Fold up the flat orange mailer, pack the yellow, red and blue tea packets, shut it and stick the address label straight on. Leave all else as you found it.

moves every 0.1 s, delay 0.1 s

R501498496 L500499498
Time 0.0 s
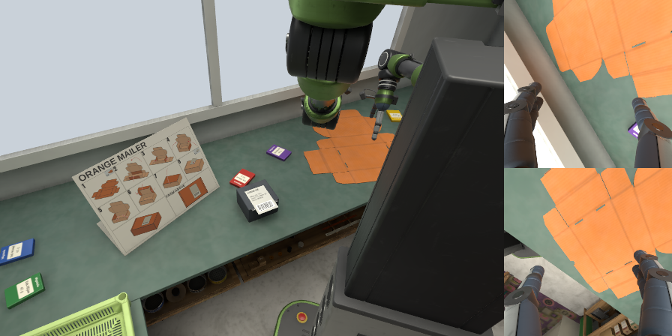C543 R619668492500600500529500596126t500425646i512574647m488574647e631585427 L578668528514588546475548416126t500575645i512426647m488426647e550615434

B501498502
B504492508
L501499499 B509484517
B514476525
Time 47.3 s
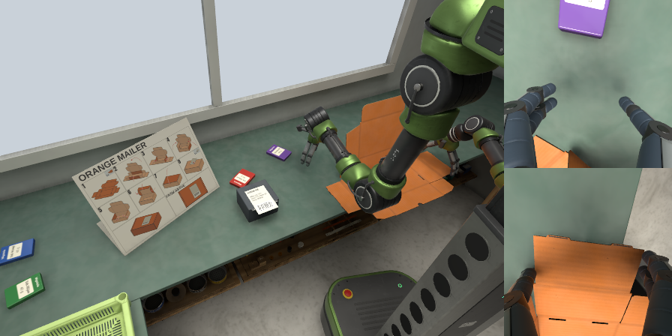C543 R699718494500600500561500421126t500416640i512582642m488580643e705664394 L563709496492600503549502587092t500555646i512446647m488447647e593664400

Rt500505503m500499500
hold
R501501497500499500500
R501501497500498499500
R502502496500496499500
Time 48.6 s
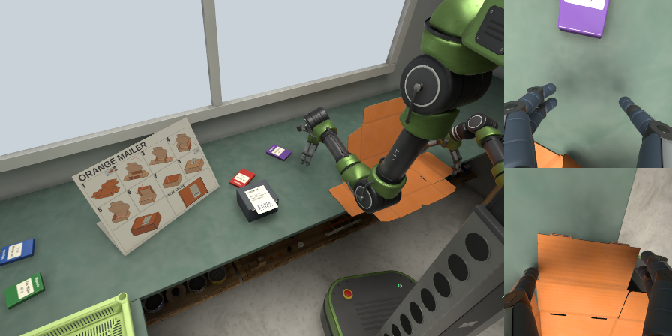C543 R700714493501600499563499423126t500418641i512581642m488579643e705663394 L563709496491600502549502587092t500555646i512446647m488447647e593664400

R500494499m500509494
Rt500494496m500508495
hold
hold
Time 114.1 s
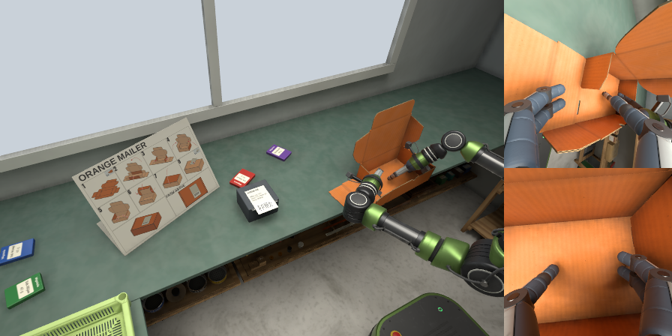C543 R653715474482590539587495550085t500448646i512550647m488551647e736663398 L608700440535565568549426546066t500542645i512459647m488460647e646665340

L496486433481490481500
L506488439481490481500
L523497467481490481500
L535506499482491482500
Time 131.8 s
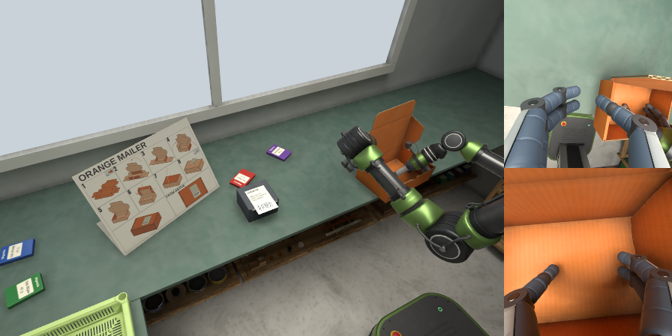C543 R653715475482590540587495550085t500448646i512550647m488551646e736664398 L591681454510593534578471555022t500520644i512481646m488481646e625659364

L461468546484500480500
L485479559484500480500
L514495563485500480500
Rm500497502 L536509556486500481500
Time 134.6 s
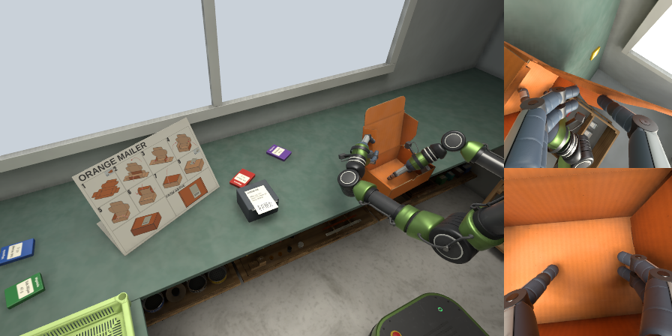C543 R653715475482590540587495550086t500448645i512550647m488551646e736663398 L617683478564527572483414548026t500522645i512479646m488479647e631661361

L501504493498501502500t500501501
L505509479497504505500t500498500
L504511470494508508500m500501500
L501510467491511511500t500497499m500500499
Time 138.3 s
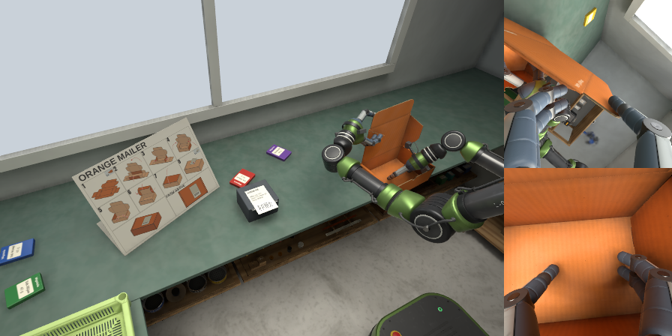C543 R653714475483590540587495549085t500448646i512550647m488551647e736663398 L613659477584516552484416552060t500539645i512462647m488463646e621655372

L504502495523499512500
L504502494522498513500
L505502494520497515500
Rm500496501 L505502494519496518500
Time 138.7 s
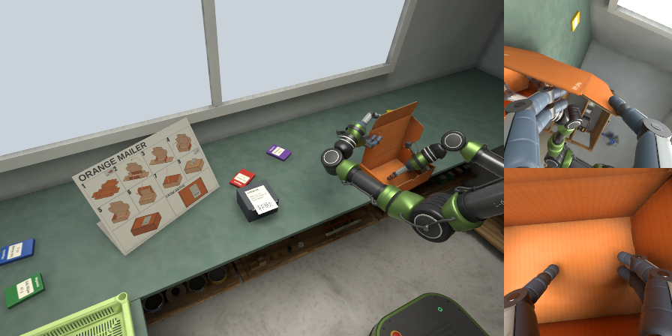C543 R653714475483590540587495549086t500448646i512550647m488551647e736663398 L614660476581514556496404529060t500539645i512462647m488463646e622655372

L505502495518495519500
L504503495516494521500
L504504495515493522500
L504505495515493522500
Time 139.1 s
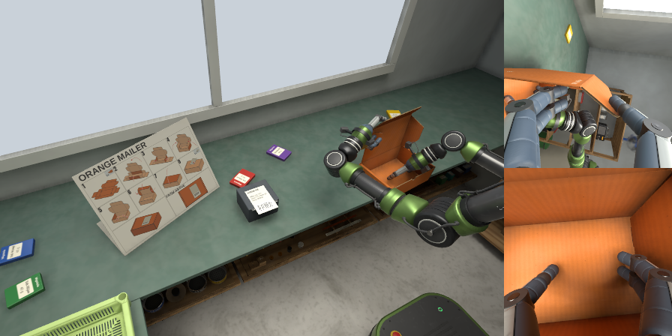C543 R653714475482590540587495549086t500448646i512550647m488551647e736663398 L616660474575517563514402511060t500540645i512462647m488463646e624657369

L504509495514493521500t500498501
L503520495510495517500
Rt500501500 L502531495506497513500
L498530494501498507500t500496500i500496501
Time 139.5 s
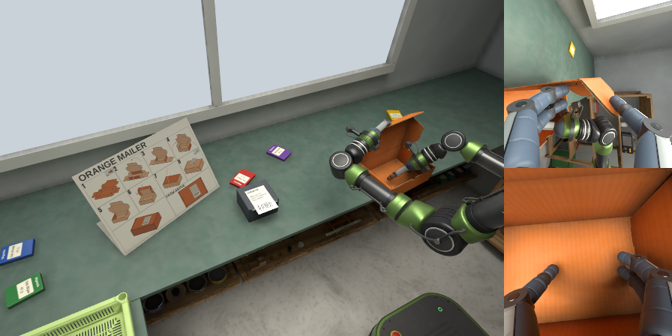C543 R653714475482590540587495549086t500448646i512550647m488551647e736663398 L617663472566523572535406498060t500541646i512466646m488463646e627659364

Rm500496500 L494522493497498502500t500498499i500499500
L491513492495498498500t500494499i500504500m500504500
L490509491494497497500t500487498i500508499m500509499
L493513493494497496500t500478496i500513498m500514498
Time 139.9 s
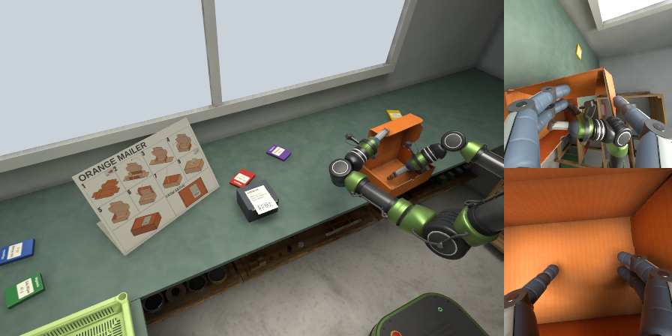C543 R653715475482590540587495549086t500448645i512550647m488551646e736663398 L616670469563526573539408499063t500545646i512467646m488463646e628660363

L496519497494497495500i500510498
L498525502494498495500t500485498i500508499m500507499
Rm500497502 L499523505494498496500t500491499
L500509500496500500500t500499501i500487502m500489502
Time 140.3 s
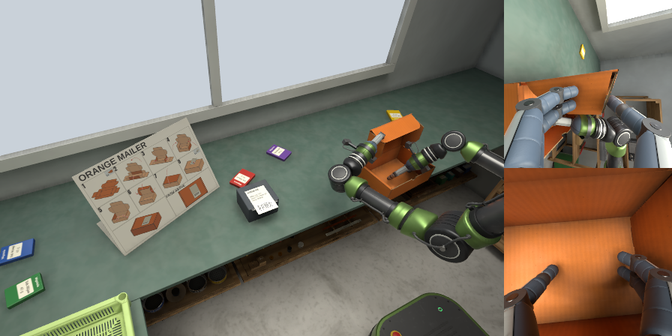C543 R653715475482590540587495549086t500447645i512550647m488551646e736663398 L614673468562526574534406505043t500537644i512479644m488476645e628660361

L501490494498501503500t500497501i500483502m500485502
Rt500501501 L493475488494503502500t500494501
L482467484490505500500t500494500
Rm500496501 L476475479490504499500t500494500
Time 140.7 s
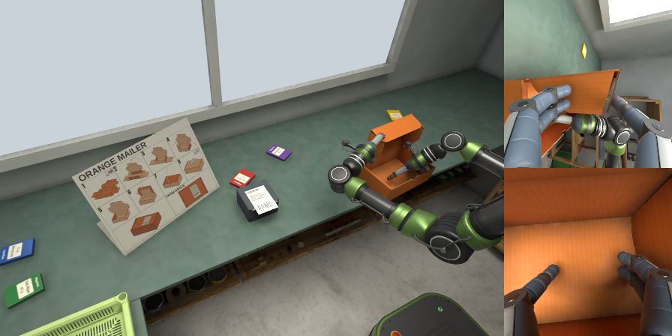C543 R653715475483590540587495549085t500448645i512550647m488551647e736664398 L613672466562528573534406507060t500542646i512466646m488465647e629661360

Rm500496501 L476486475493502499500
L479495473t500498500
L482498474t500501500
Rt500501501 L488500482t500502500
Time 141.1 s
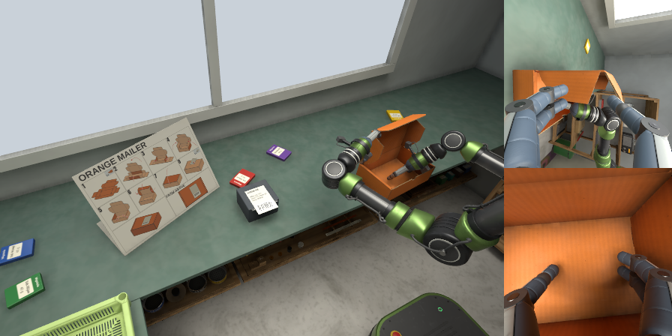C543 R653715475483590540587495549086t500448645i512550647m488551647e736664398 L606666458565534568534407515057t500536646i512463646m488462647e626661359

hold
L498501497
hold
L500500500
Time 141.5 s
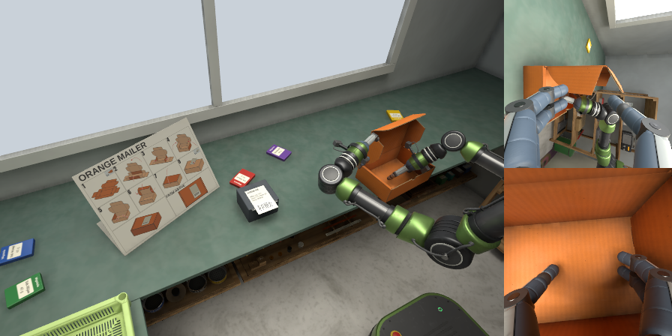C543 R653715475482590540587495549086t500448646i512550647m488551647e736663398 L603666454565534568533407515058t500538646i512463646m488462647e626661357

hold
R503506499
R502495499
R500477492503500501500t500505500i500497500m500495500
R496455479511501506500t500519499i500487500m500487500
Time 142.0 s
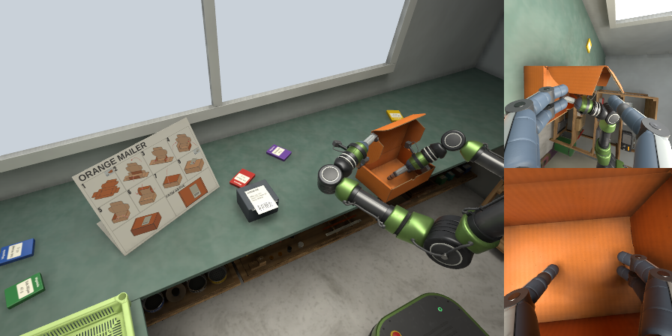C543 R653714475483591539587495549084t500448646i512550647m488549647e736664398 L602666454565534568533407515058t500538646i512463646m488462647e626661357

R495438465517502510500t500530495i500476498m500479498
R498434453519502512500t500497500i500501500m500503500
R502446455516502511500
R504467470
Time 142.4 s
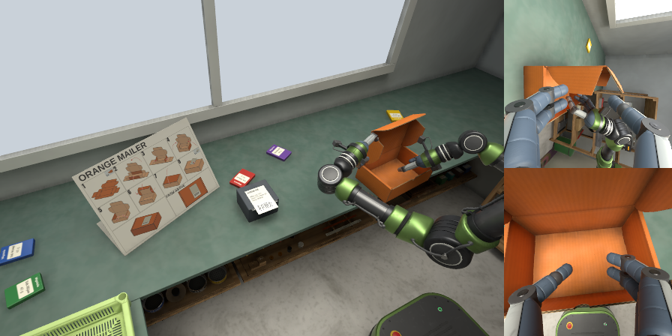C543 R651695464475580554588495547058t500463645i512539647m488539647e744665389 L603666454565534568533407515058t500538646i512463646m488462647e626661357

hold
R501496496
hold
hold
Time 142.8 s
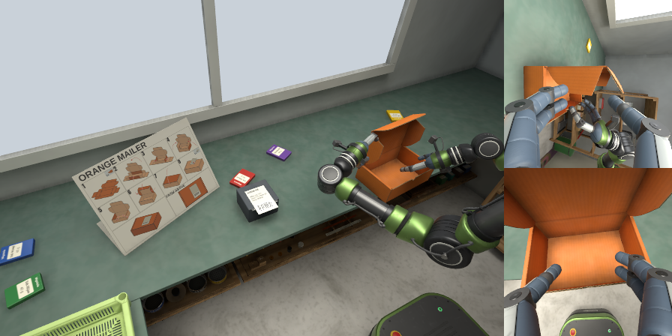C543 R652690459472576559589497546079t500452646i512547647m488547647e751664384 L603666454565534568533407515058t500538646i512463646m488462647e626661357

hold
R507497488503500502500 L502498498
R512496479505501503500 L502498498
R517494470507501504500 L502498499500501500500
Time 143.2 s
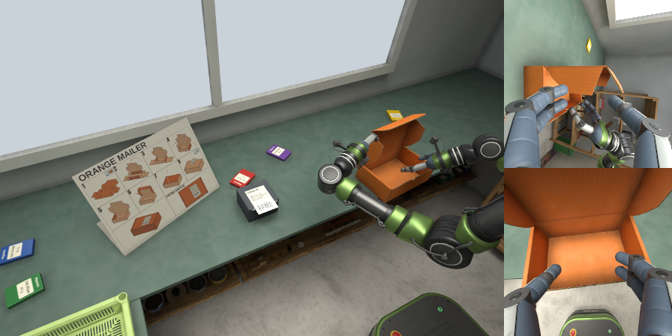C543 R653689457472575560589497546079t500451646i512547647m488548647e752664383 L603666454565534568533407515058t500538646i512463646m488462647e626661357

R519497467508501505500
R522517466511501507500
R521541469513501509500 L501500499
R506560481514501509500
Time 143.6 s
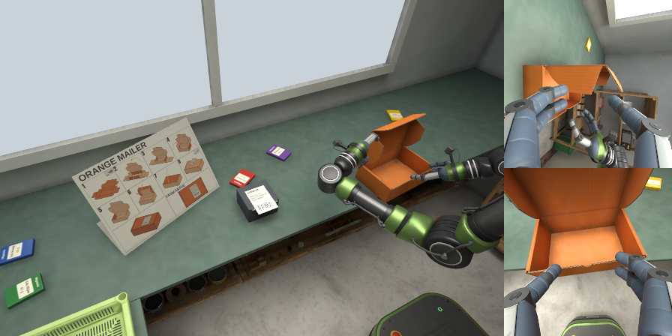C543 R659691447468567568590498544079t500451646i512547647m488548647e765662376 L603665454566534567533407515058t500538646i512463646m488462647e626661357

R489563495514501509500
R481547507511501507500
R481525514 L500500500
R483509520502502502500
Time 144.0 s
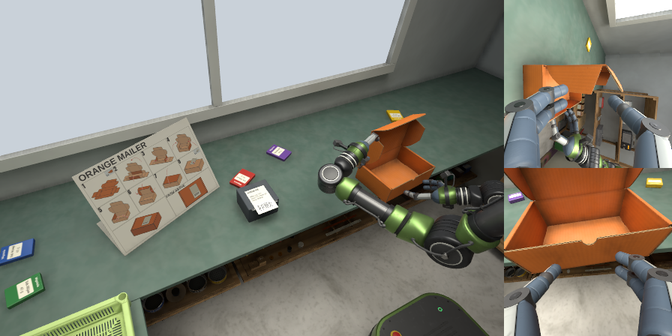C543 R656709446464553577590500543079t500451646i512547647m488548647e770661377 L603665454566534567534407515058t500538646i512463646m488462647e626661357

R483502525500503501500
R481500529500505500500
R480499530500505500500
R483499528500504500500
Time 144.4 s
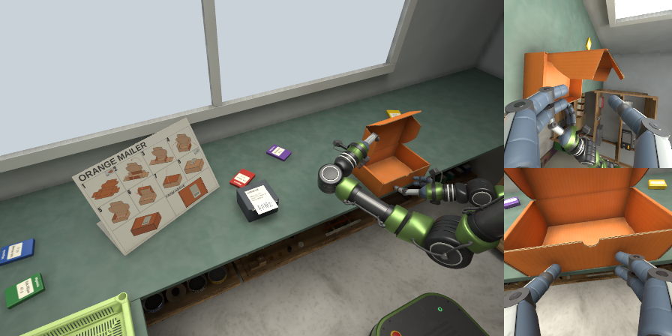C543 R650710454466552578592500539079t500451646i512548647m488548647e762663380 L603665454566534567534407515058t500538646i512463646m488462647e626661357

R487498522
R497494506
R505491491500501500500
R507491486
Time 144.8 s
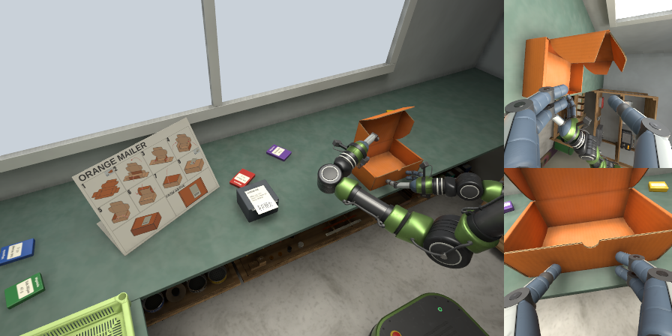C543 R646709460469552579593500537079t500451646i512548647m488548647e755664383 L603666454566534567533407515058t500538646i512463646m488462647e626661357

hold
R502497496
hold
hold
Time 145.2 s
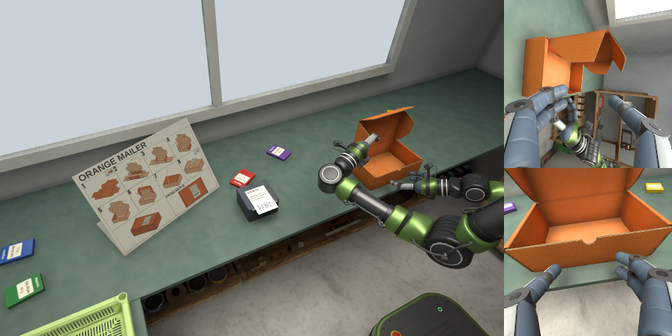C543 R648707457469552579593500536079t500451646i512548647m488548647e758664382 L603665454566534567533407515058t500538646i512463646m488462647e626661357

hold
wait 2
R502499499 L502498498
L502498498
R502499499
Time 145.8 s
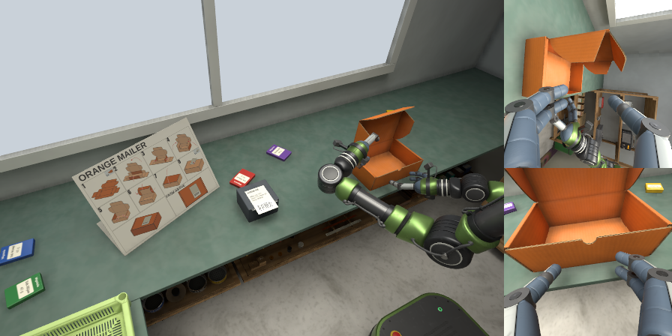C543 R648707457469552579593500536079t500451646i512548647m488548647e758664382 L603665453566534567533407515058t500538646i512463646m488462647e626661357

hold
hold
L475499497501494506500t500506500i500494500m500495500
L449500495502488511500t500514500i500486500m500486500
L428499489503484515500t500519500i500480500m500481500
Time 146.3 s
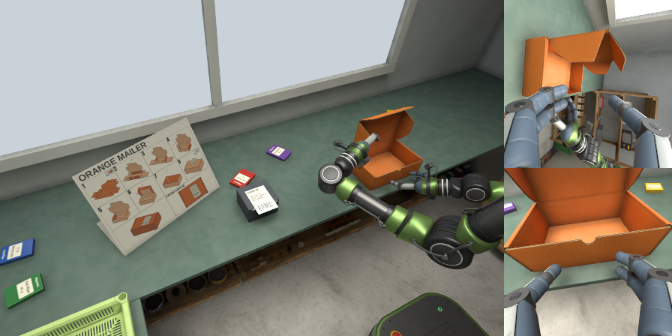C543 R648707457469552579593500536079t500451646i512548647m488548647e758664381 L602665453564535568534407515061t500539646i512462646m488461647e626661357

L422499483502482517500i500485500
L421497477502482518500
L423495471501481519500
L425494467500482519500
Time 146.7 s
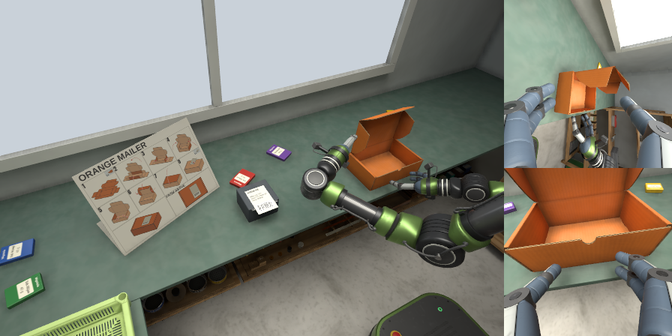C543 R648707457469552579593500536079t500451646i512548647m488548647e758663381 L577665449543542579547414520097t500557646i512444647m488444647e618659356

L428493463499482519500
L430493459499483518500
L432493454498483518500
L435492450497483517500
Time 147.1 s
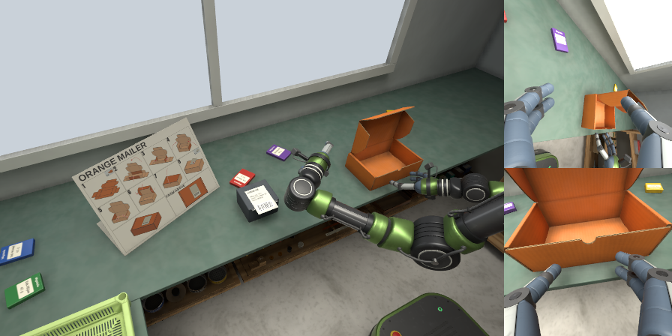C543 R648707457469552579593500536079t500451646i512548647m488548647e758663381 L552664438517549586559425531098t500558646i512443647m488443647e612657353

L438490447496484517500
L442490444496484517500
L444489441495484517500
L446489438495485516500
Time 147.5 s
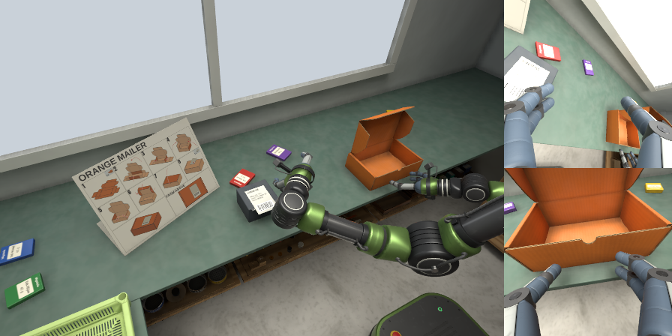C543 R648707457469552579593500536079t500451646i512548647m488548647e758663381 L527661418488553584565440547098t500558646i512443647m488443647e606655347

L449489436494485515500
L453488433493485515500
L457487431493485514500
L461486429492486514500
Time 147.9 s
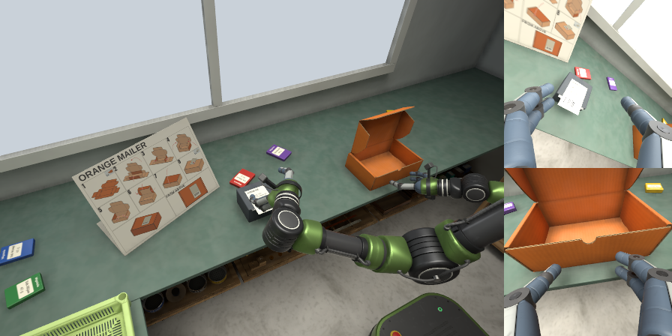C543 R648707457469552579593500536079t500451646i512548647m488548647e758663381 L511658400468554578566453559098t500558646i512443647m488443647e602654342

L463486428492486514500
L466486426491486514500
L470486424491486513500
L474485422491487512500
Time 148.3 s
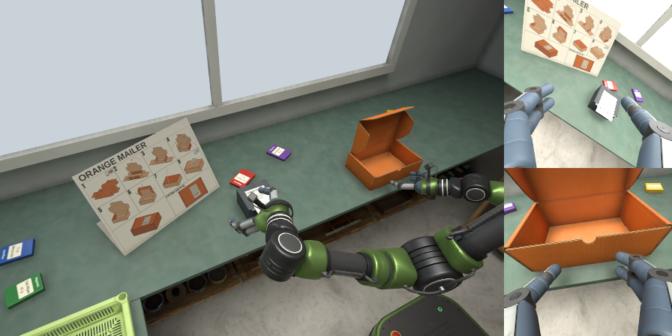C543 R648707457469552579593500536079t500451646i512548647m488548647e758663381 L498654376448554566561469573098t500558646i512443647m488443647e599652335

L477485421490487511500
L481485421490487511500
L484484420489487511500
L487484420489487511500
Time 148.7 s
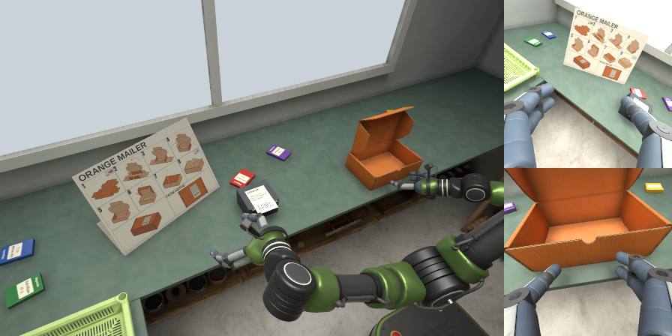C543 R648707457469552579593500536079t500451646i512548647m488548647e758664381 L488649347431552550551487585098t500558646i512443647m488443647e597649325

L490484423489488509500
L494488444492491506500
L498493469
hold
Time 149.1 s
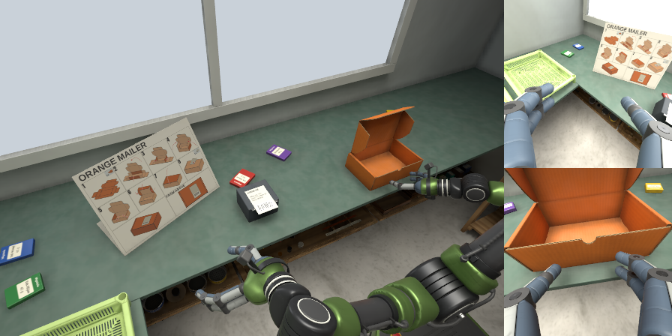C543 R648707457469552579593500536079t500451646i512548647m488548647e758663381 L485645325421550536542501591098t500558646i512443647m488443647e596648319

R501500500 L501499497499499501500
hold
hold
hold
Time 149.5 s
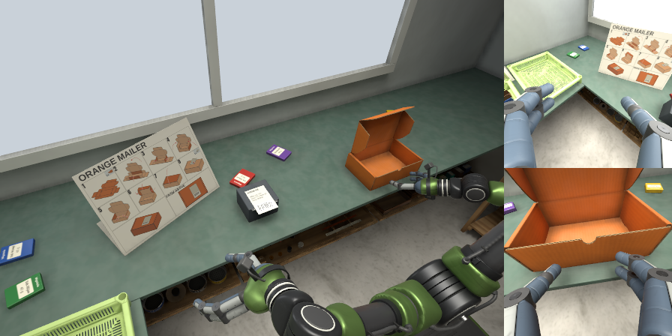C543 R648707457469552579593500536079t500451646i512548647m488548647e758664381 L485644322420549534540503591098t500558646i512443647m488443647e596648319

R523486502
R544472506
R561462513 L502498500
R565460520
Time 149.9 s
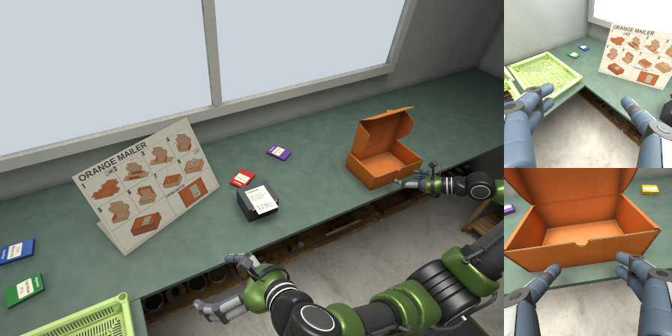C543 R653704458469553579593500536079t500451646i512548647m488548647e762663378 L484645322420549534540503592098t500558646i512443647m488443647e597648319

R564464530
R560471540
R553481552
R546492561
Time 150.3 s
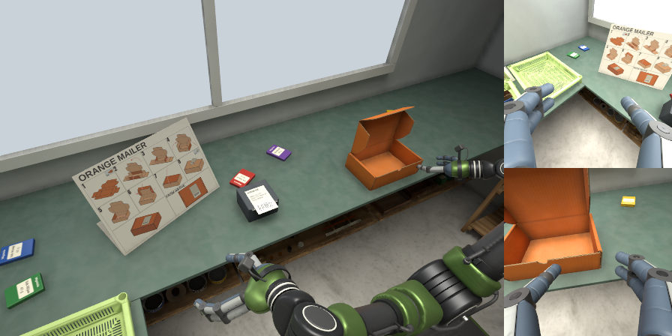C543 R674692467469553579593500536079t500451646i512548647m488548647e766660365 L485644322420549534540503591098t500558646i512443647m488443647e597648319

R537507567
R528521569
R517536566
R509544558
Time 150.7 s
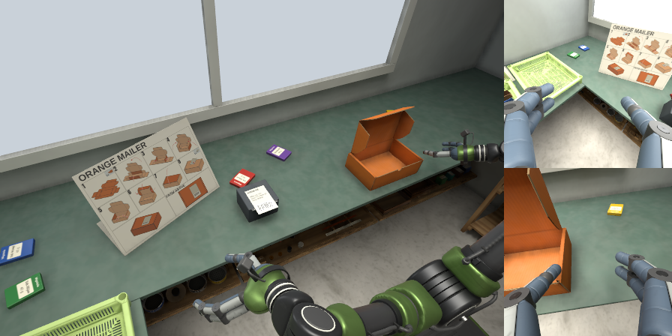C543 R687693487468552579593500537079t500451646i512548647m488548647e753663370 L485644322420549534540503592098t500558646i512443647m488443647e596648319

R504536539
hold
hold
hold
